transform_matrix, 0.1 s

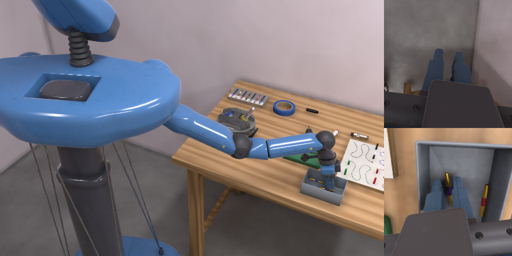R 170 -888 837, -3 -25 -97, -99 12 0, 16. L 590 128 891, 38 18 -91, 85 -45 27, 16. Base. Camera -1084 -542 2039, 78 13 -61, 15 -99 -2
right matrix: -0.111 -0.993 -0.034 0.170 -0.960 0.116 -0.253 -0.888 0.256 0.004 -0.967 0.837; gripper: 0.016
left matrix: 0.359 0.852 0.381 0.590 0.874 -0.450 0.183 0.128 0.327 0.268 -0.906 0.891; gripper: 0.016
base: 0.000 0.000 0.000

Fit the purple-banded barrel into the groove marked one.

right matrix: -0.111 -0.993 -0.033 0.170 -0.959 0.116 -0.259 -0.889 0.262 0.003 -0.965 0.825
left matrix: 0.359 0.852 0.381 0.591 0.874 -0.450 0.182 0.128 0.327 0.268 -0.906 0.891
